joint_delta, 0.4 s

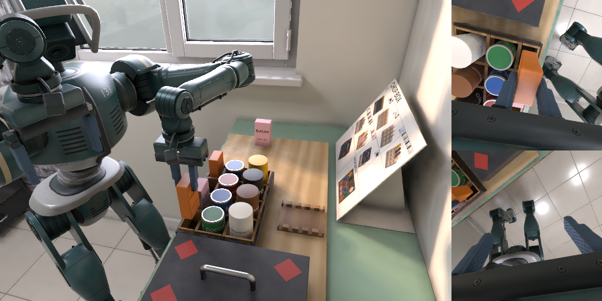R joints 143 44 -103 114 -46 98 -111, 314 -161 342, 0 0 -100, 0 -100 0, 110. L joints 100 26 -87 110 -79 94 15, 382 50 176, 0 0 -100, -93 -36 0, 29. Torso joints 353. Base. Camera 832 -353 638, -53 66 -53, 80 60 -5

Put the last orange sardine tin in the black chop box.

L484502488507480486503489 B500500500
